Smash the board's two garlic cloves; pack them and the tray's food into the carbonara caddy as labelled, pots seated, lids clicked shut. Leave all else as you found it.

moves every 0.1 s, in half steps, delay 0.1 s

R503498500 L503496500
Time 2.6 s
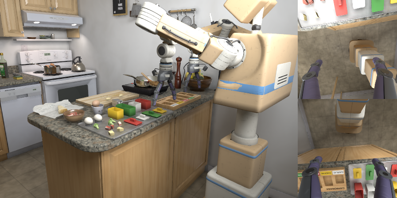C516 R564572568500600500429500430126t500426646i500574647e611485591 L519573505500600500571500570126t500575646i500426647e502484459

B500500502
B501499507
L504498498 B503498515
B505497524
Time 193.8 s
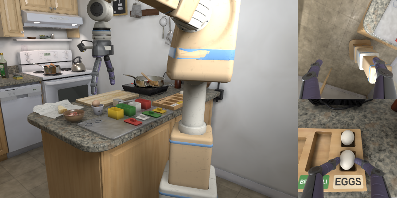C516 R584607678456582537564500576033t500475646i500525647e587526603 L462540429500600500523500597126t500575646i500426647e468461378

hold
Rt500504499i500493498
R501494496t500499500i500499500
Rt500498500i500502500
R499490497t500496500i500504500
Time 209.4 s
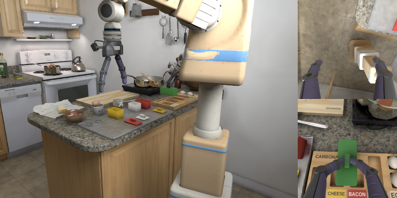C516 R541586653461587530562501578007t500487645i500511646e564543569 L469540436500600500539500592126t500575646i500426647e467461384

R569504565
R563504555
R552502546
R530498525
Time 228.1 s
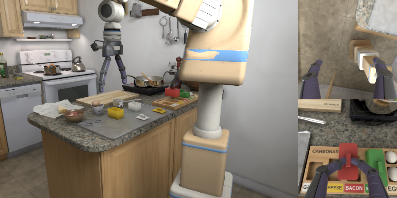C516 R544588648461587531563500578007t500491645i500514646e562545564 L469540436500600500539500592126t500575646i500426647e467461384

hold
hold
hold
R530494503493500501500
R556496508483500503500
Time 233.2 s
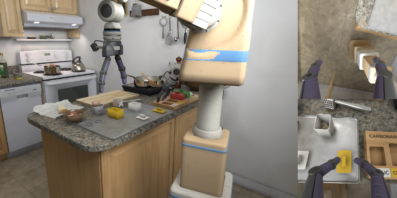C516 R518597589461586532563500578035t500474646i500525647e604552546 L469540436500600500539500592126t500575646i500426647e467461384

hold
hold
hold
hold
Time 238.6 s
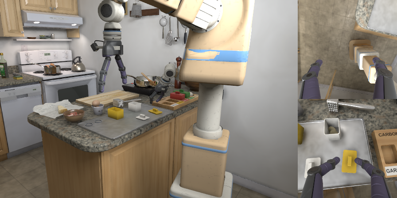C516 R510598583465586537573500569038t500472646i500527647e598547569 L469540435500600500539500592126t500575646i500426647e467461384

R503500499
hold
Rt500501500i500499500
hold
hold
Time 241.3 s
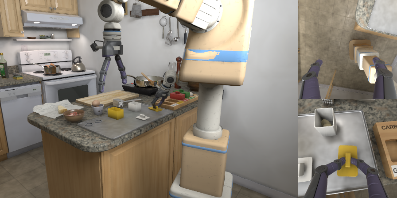C516 R510602583466587536573500568007t500489645i500513646e598548567 L469540435500600500539500592126t500575646i500426647e467461384

R453440474500492500500
R433462463500492500500
R423482458500494500500
R422494455500494500500
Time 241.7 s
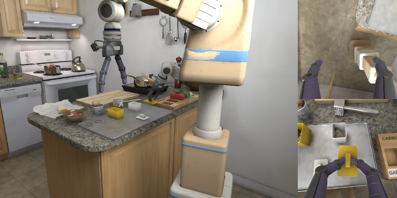C516 R499592577464587534569500572007t500489645i500513646e584548568 L469540435500600500539500592126t500575646i500426647e467461384

R422496455500494500500
R422496453499492502500
R422494455499492502500
R423494456499492502500
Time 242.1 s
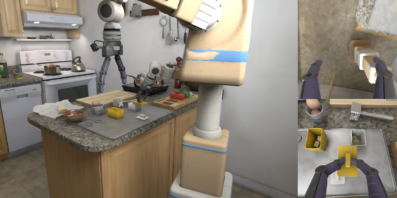C516 R482592568463587533566500575007t500489645i500513646e568547564 L469540435500600500539500592126t500575646i500426647e467461384

R423496456500494500500
R431496459500494500500
R446494469499494502500
R471496482
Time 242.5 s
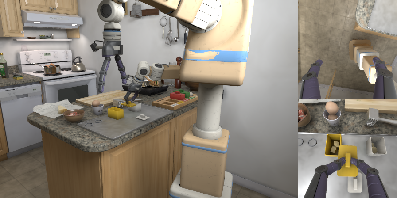C516 R467592559462587531563499578007t500489645i500513646e554544556 L468540435500600500539500592126t500575646i500426647e467461384

hold
hold
hold
hold
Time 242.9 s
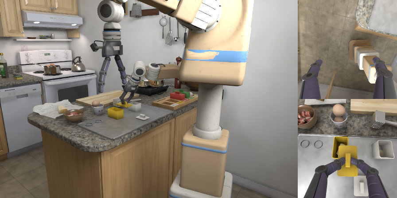C516 R464592558461587531562500579007t500489645i500513646e553544556 L469540435500600500539500592126t500575646i500426647e467461384

hold
Re496494505
hold
Re494494508
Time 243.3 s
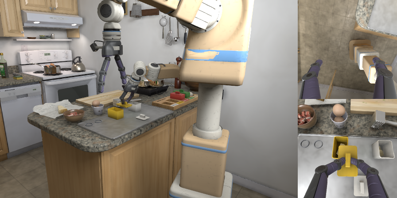C516 R464592558461587531562500579007t500489645i500513646e553543556 L469540435500600500539500592126t500575646i500426647e467461384

R492498503502500496500
R473496505504502491500
R455498506505502485500
R443500505506504483500
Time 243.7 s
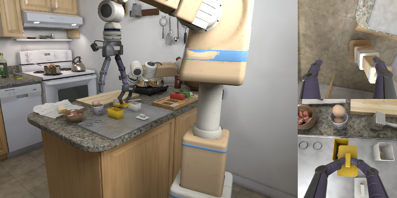C516 R459592559467588533562494578007t500489645i500513646e545539554 L469540435500600500539500592126t500575646i500426647e467461384

R450504503506504483500
R469510501505502485500
R491514500504500491500
R502518501
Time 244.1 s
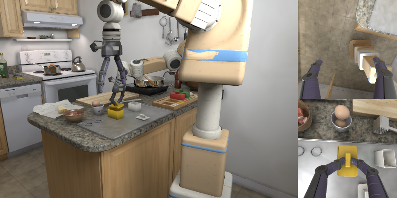C516 R451595559477590537563484576007t500489645i500513646e531527546 L468540435500600500539500592126t500575646i500426647e467461384

R499514502
R491504500500500500500
R493500501497500507500
R504504502493498521500
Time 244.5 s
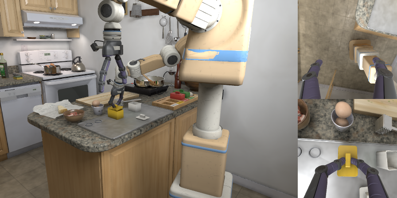C516 R449597559476590537563486576007t500489645i500513646e528523543 L468540435500600500539500592126t500575646i500426647e467461384

R515510505490498526500
R517512506492498523500
R512516503496500514500
R506524501
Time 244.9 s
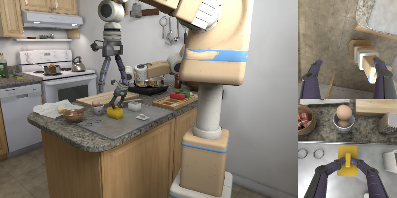C516 R450599559462587532563500577007t500490645i500513646e539534549 L469540435500600500539500592126t500575646i500426647e467460384

R505528503
R507526503
hold
hold
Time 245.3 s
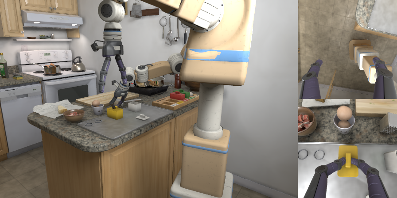C516 R449600559461586532564500577007t500490644i500514645e538534548 L469540435500600500539500592126t500575646i500426647e467461385

hold
R509522504
R509508504
R509492504
R509474504
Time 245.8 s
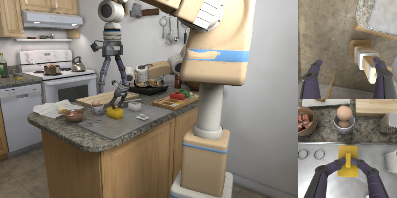C516 R450599559462587532563499577007t500490644i500513645e538534549 L468540435500600500539500592126t500575646i500426647e467461385

R508454502t500523487i500464479
R511432501
R516420508
R535432529
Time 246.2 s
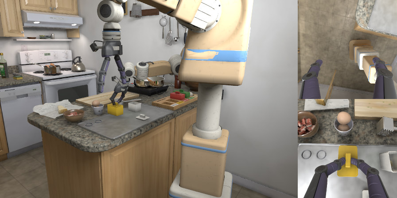C516 R450592560462587532563499577007t500490644i500513646e540536551 L468540435500600500539500592126t500575646i500426647e467461384

R559454554
R577480568
R586492572
R584498572500500500500
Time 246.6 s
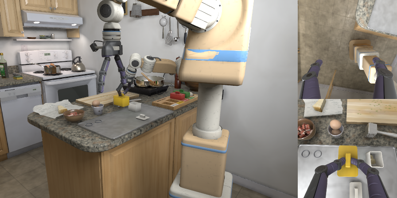C516 R463582570462587532563500577007t500490644i500513646e555543560 L469540435500600500539500592126t500575646i500426647e467461384

R584498572
R584498572
R582498571
R582500571
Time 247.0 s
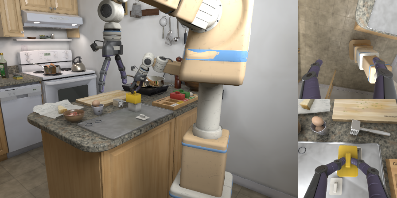C516 R478581583462587531563500578007t500490644i500513646e567548561 L469540435500600500539500592126t500575646i500426647e467461384

R584500572
R581500568
R576502566
R571504561
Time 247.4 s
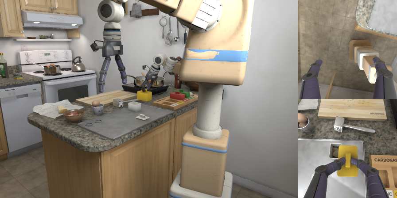C516 R495582598462587531563500578007t500490644i500513646e577552554 L469540435500600500539500592126t500575646i500426647e467461384

R571506561
R570508559
R568508558
R568508558
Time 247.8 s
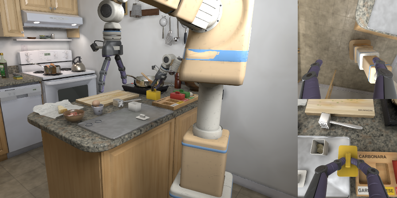C516 R511584612462587531563500578007t500490644i500513646e573553542 L469540435500600500539500592126t500575646i500426647e467461384

R567508560
R569508560e463490523
R568508558
R561506550
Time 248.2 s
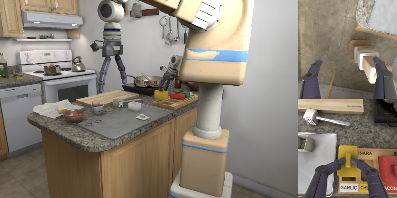C516 R523586623462587531563500578007t500490644i500513646e565551543 L469540435500600500539500592126t500575646i500426647e467461384

R549504542
R529500522
R513498506
hold
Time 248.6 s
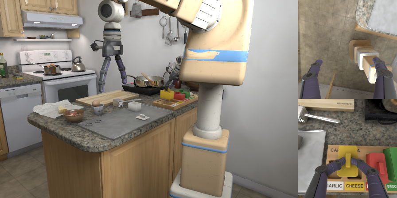C516 R533588631462587531563500578007t500490644i500513646e561549548 L469540436500600500539500592126t500575646i500426647e467461384

hold
hold
hold
hold
R530496507491500500500
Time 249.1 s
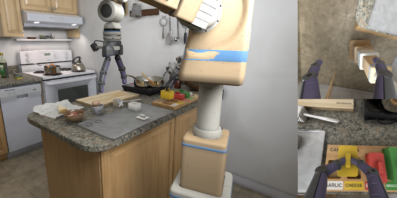C516 R533588631462587532563500577007t500490644i500513646e561549548 L469540436500600500539500592126t500575646i500426647e467461384

R554496512480500500500
R553500513475500502500
R542508513478500501500
R525516507487498500500
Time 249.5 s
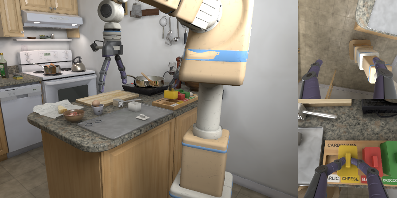C516 R542589634461590520563510577007t500490644i500513646e557545558 L469540436500600500539500592126t500575646i500426647e467461384

R512518503
R503512508498500499500
R500504513501502498500
R499504502513502500500
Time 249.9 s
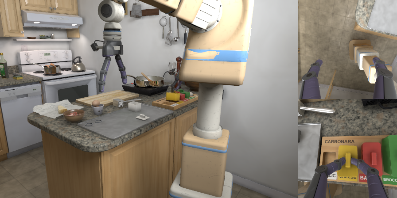C516 R544592636461591516563513577007t500490644i500513646e560545561 L469540436500600500539500592126t500575646i500426647e467461384

R498510486525502498500
R499516478525500498500
R501520478519500498500
R501518487511500501500
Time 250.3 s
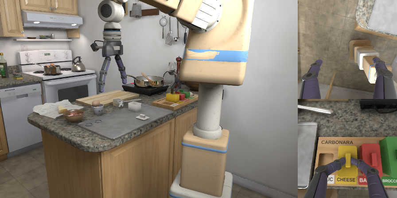C516 R543595634463589527563503577007t500490644i500514646e561548553 L469540436500600500539500592126t500575646i500426647e467461384

R503512495
R503506499
hold
hold
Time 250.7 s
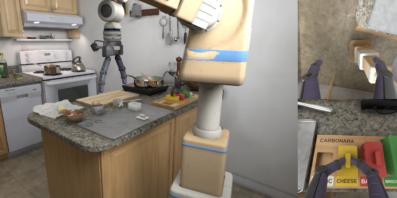C516 R543598633463587532563499577007t500490644i500513646e563550548 L469540436500600500539500592126t500575646i500426647e467461384

hold
R503498499
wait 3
Re518506508
hold
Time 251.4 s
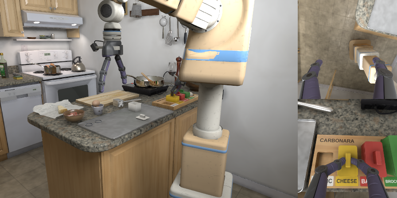C516 R543598633463587532564499577007t500490644i500514646e564550549 L469540435500600500539500592126t500575646i500426647e467461384

Rt500520490i500468482e526506514
Rt500509496i500485494
R503496499t500499500i500501500
Rt500497500i500503500
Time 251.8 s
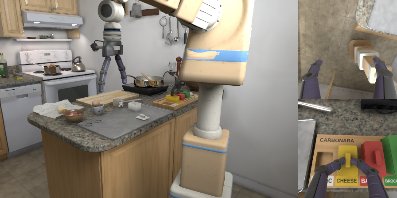C516 R543598633463587532564499577009t500488645i500514646e567551551 L469540435500600500539500592126t500575646i500426647e467461384

R500494500t500496500i500505500
Rt500488500i500511500
R503492499t500488500
R498480490t500491501i500507501
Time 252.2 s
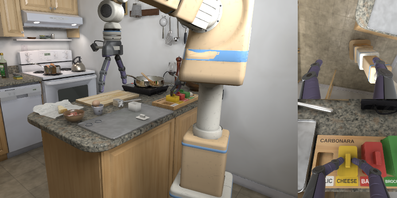C516 R543597633463587531563499577024t500481645i500521646e567550551 L469540436500600500539500592126t500575646i500426647e467461384

R488464479
R472464456
R458476432
R448488417
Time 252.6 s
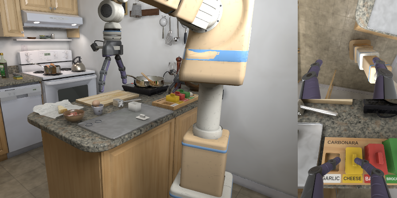C516 R538591625463587532564499577035t500474646i500526647e561549543 L469540436500600500539500592126t500575646i500426647e467461384

R443496412
R445500413
R446502416499498502500
R443504414
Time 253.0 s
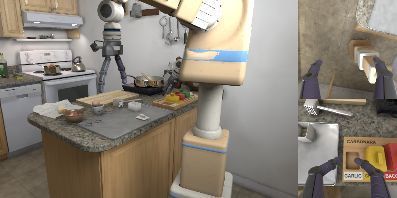C516 R526591607463587532564499577035t500474646i500526647e578554532 L469540435500600500539500592126t500575646i500426647e467461384

R439504413501498503500
R442506412
R443506408498496504500
R444506411
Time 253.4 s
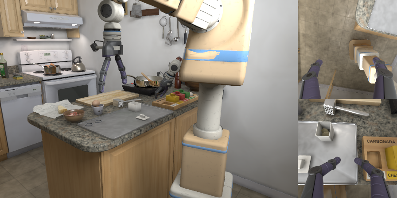C516 R513592588462587532563499578035t500474646i500526647e600553551 L469540435500600500539500592126t500575646i500426647e467461384

R443506412
R445506413
R444506415
R449508419
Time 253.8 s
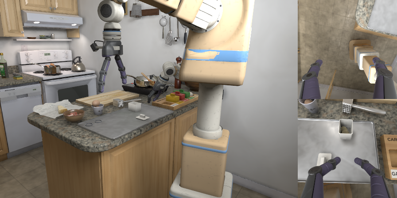C516 R503594572461587531562500578035t500474646i500526647e594548568 L469540436500600500539500592126t500575646i500426647e467461384

R454510428
R461512440
R467514452
R482510472
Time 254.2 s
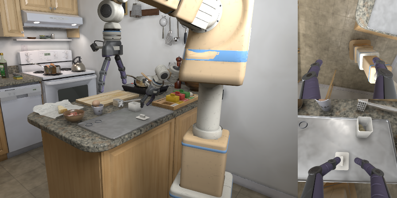C516 R492597557461587531562500578035t500474646i500526647e575546571 L469540435500600500539500592126t500575646i500426647e467461384

R494502489
hold
hold
hold
